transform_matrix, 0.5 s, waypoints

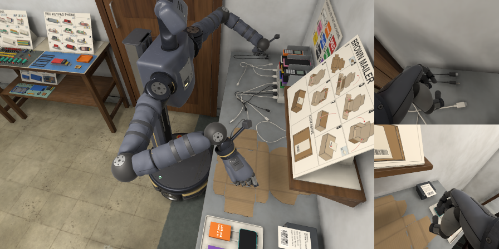R 499 -399 1048, 24 24 -94, 71 -71 0, 13, tips 17 28 106, 17 67 108, 6 43 74, -10 40 66, -22 39 60. L 426 665 842, 32 28 -91, 64 -77 -1, 11, tips 18 -28 106, 18 -65 108, 7 -44 74, -10 -41 66, -22 -39 60. Base. Camera 471 -806 1804, -27 58 -77, 93 35 -6
right matrix: 0.664 0.708 0.242 0.499 0.665 -0.706 0.243 -0.399 0.343 0.000 -0.939 1.048; gripper: 0.013; thumb: 0.017 0.028 0.106; index: 0.017 0.067 0.108; middle: 0.006 0.043 0.074; ring: -0.010 0.040 0.066; little: -0.022 0.039 0.060
left matrix: 0.701 0.636 0.321 0.426 0.572 -0.771 0.279 0.665 0.425 -0.012 -0.905 0.842; gripper: 0.011; thumb: 0.018 -0.028 0.106; index: 0.018 -0.065 0.108; middle: 0.007 -0.044 0.074; ring: -0.010 -0.041 0.066; little: -0.022 -0.039 0.060
base: 0.000 0.000 0.000

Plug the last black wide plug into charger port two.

right gripper: 0.014; thumb: 0.017 0.027 0.106; index: 0.017 0.068 0.107; middle: 0.006 0.044 0.073; little: -0.021 0.039 0.060
left matrix: 0.468 0.860 0.206 0.379 0.781 -0.511 0.359 0.718 0.414 -0.007 -0.910 0.827; gripper: 0.012; thumb: 0.018 -0.029 0.106; index: 0.017 -0.065 0.108
base: 0.000 0.000 -0.001
